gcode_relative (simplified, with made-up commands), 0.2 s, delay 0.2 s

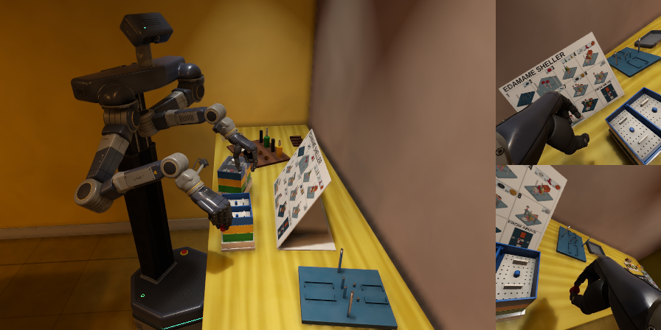R 551 -321 166, 14 1 -99, 99 0 14, 4, tips 15 34 124, 16 60 125, 7 45 63, -10 42 56, -22 42 51. L 489 -34 215, 10 -18 -98, -94 -34 -3, 19, tips 15 -22 125, 15 -70 125, 7 -43 74, -10 -40 66, -22 -39 60. Base. Camera 998 -1000 795, -41 79 -46, 89 45 -2

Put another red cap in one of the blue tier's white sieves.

T1 G91 G1 X-3.6 Y27.6 Z6.3 A0.1 B0.1 C-2.2 S0.0
T2 G91 G1 X-3.0 Y45.9 Z-9.9 A1.5 B-0.8 C-5.1 S13.2
T2 M100 (middle) -1.0 0.1 -0.2
